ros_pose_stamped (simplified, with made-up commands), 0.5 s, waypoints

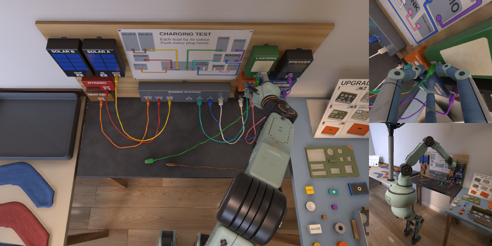R 675 -202 1043, 80 8 -59, 37 -84 39, 26, tips 0 -21 147, 18 10 147, -18 11 147. Base. Camera 178 31 1877, 35 2 -94, 9 -100 1
pose: {position: {x: 0.6752, y: -0.2017, z: 1.0428}, orientation: {x: 0.851, y: 0.266, z: 0.444, w: 0.092}}
gripper: {position: 0.0262}
thumb: {thumb_x: 0.0000, thumb_y: -0.0209, thumb_z: 0.1469}
index: {index_x: 0.0180, index_y: 0.0102, index_z: 0.1471}
middle: {middle_x: -0.0184, middle_y: 0.0112, middle_z: 0.1467}
base: {forward: 0.0000, left: 0.0000, turn_left: 0.000}

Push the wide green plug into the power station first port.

pose: {position: {x: 0.6440, y: -0.1974, z: 1.0596}, orientation: {x: 0.830, y: 0.324, z: 0.450, w: 0.062}}
gripper: {position: 0.0255}
thumb: {thumb_x: 0.0000, thumb_y: -0.0211, thumb_z: 0.1470}
index: {index_x: 0.0182, index_y: 0.0102, index_z: 0.1471}
middle: {middle_x: -0.0181, middle_y: 0.0109, middle_z: 0.1467}
base: {forward: -0.0001, left: 0.0000, turn_left: 0.000}
